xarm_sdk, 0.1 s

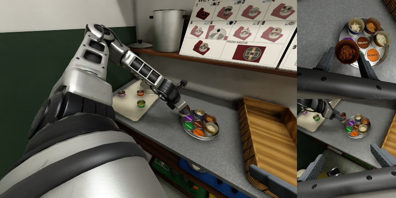R 331 -16 272, 34 68 -65, 89 -45 -1, 110. L 465 298 104, 62 -11 -78, -18 -98 0, 55. Base. Camera 88 72 480, 44 66 -62, 83 -55 0
right.set_servo_cartesian([330.6, -15.7, 271.6, -179.3, -49.7, 62.5])
right.set_gripper_position(850)
left.set_servo_cartesian([464.6, 298.1, 103.9, -179.9, -38.9, -10.4])
left.set_gripper_position(425)
base.move(0.0, 0.0, 0.0)

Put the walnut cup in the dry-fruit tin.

right.set_servo_cartesian([330.7, -15.6, 272.4, -179.3, -49.7, 62.5])
left.set_servo_cartesian([496.8, 255.2, 105.8, -180.1, -39.4, -18.2])
left.set_gripper_position(379)
